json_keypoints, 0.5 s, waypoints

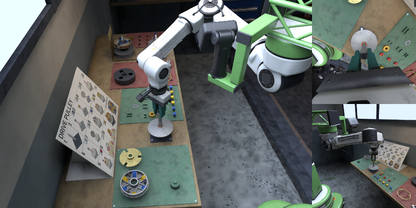R 678 226 140, 0 0 -100, 100 6 0, 23. Base. Camera 109 757 914, 54 -49 -68, -70 -72 -4
{"arm": {"points": [678.4, 225.9, 260.4, 657.2, 224.7, 140.4, 699.7, 227.2, 140.4]}, "base": [0.0, 0.0, 0.000]}

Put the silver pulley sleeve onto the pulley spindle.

{"arm": {"points": [678.3, 226.2, 212.8, 662.0, 225.2, 92.8, 694.8, 227.1, 92.8]}, "base": [0.3, -0.2, 0.000]}
